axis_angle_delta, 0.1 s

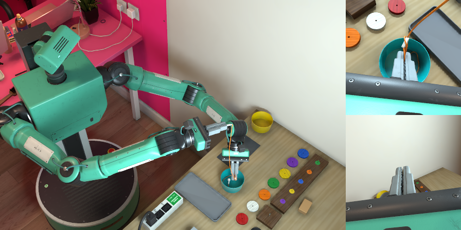R 672 372 1195, 21 98 -4, 98 -21 0, 2. L 694 451 811, 55 -42 -73, -61 -79 -1, 1. Camera 1368 -279 2396, -54 34 -77, 56 83 -2

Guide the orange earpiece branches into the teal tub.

right position: 0.2 -0.6 -1.9; rotation: -0.98 -0.17 0.02 0.9; gripper: 0.0
left position: 0.2 0.1 -1.2; rotation: 0.60 0.80 -0.01 8.9; gripper: 0.0
